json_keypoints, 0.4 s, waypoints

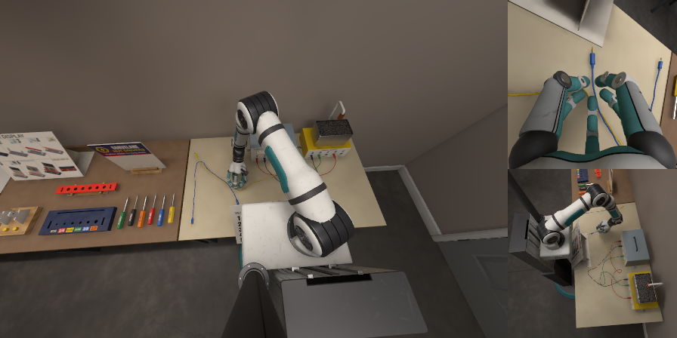R 374 258 873, -64 13 -76, 42 89 -20, 25, tips 0 -20 146, 20 -6 147, 12 16 146, -12 17 147, -20 -6 146. Base. Camera 6 185 1792, 45 -3 -89, -7 -100 0
{"arm": {"points": [450.8, 242.3, 964.4, 364.9, 237.9, 877.7, 383.8, 278.0, 868.7], "thumb": [0.0, -20.3, 146.3], "index": [19.7, -6.4, 146.7], "middle": [12.2, 16.3, 146.4], "ring": [-12.4, 17.1, 146.7], "little": [-20.1, -6.1, 146.3]}, "base": [0.0, 0.0, 0.000]}

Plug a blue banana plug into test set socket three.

{"arm": {"points": [436.7, 266.9, 947.6, 353.4, 247.4, 860.4, 365.3, 290.7, 851.4], "index": [19.8, -6.4, 146.7], "middle": [11.6, 16.6, 146.9], "ring": [-12.6, 17.0, 146.5], "little": [-19.8, -6.6, 146.0]}, "base": [0.1, -0.1, 0.000]}
